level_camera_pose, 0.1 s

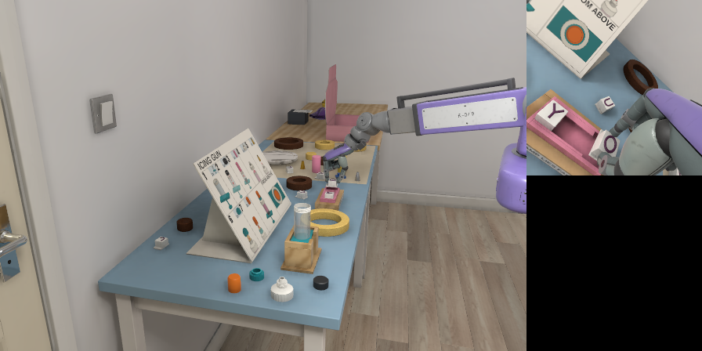R 237 524 1513, -1 100 1, -96 -1 27, 6, tips 15 29 122, 15 67 123, 7 33 70, -8 29 64, -17 31 57. Base. Camera 597, -1 32 95, 100 2 0
R559631628499600501404499527006t500500500i500500500m500500500r500500500l500500500 B500500500

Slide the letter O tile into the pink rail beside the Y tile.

R559632628504600499404504528000t502515495i502485497m500500499r500500498l501500501
